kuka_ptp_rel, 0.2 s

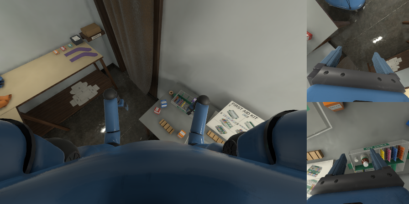R joints 20 -2 104 0 -101 26, 401 -333 136, 1 0 -100, 72 70 0, 72. L joints 5 0 112 0 -110 -5, 435 247 196, 4 1 -100, 0 100 1, 94. Torso joints 831. Base. Camera 95 -2 938, 47 -1 -88, -3 -100 0

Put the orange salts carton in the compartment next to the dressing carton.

R: PTP_REL {A1 -1.27, A2 -5.65, A3 6.00, A4 -0.11, A5 -0.47, A6 19.87}
